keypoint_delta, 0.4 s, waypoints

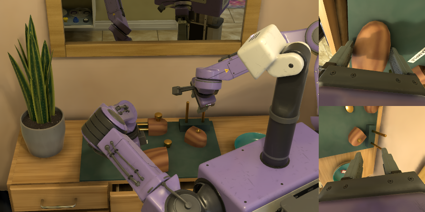R 156 954 1374, -5 82 58, -33 -56 76, 46. L -37 1142 1285, 26 97 3, -14 0 99, 85. Base. Camera 1173, 2 58 82, 100 -3 0

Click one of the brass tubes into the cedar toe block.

R495547507455469551538457530 L481506494501500490499499510 B500500500
